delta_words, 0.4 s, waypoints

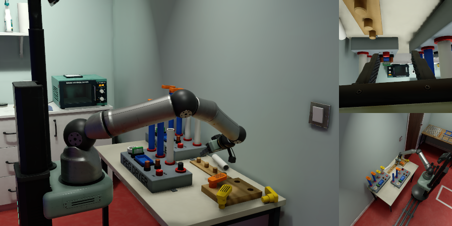R 190 534 1549, -45 59 67, -81 4 -58, 54. Base. Camera 662, 0 22 98, 100 -2 0

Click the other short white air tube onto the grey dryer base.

R right 105 down 48 away 43 cw 22 tipright 9 B500500500
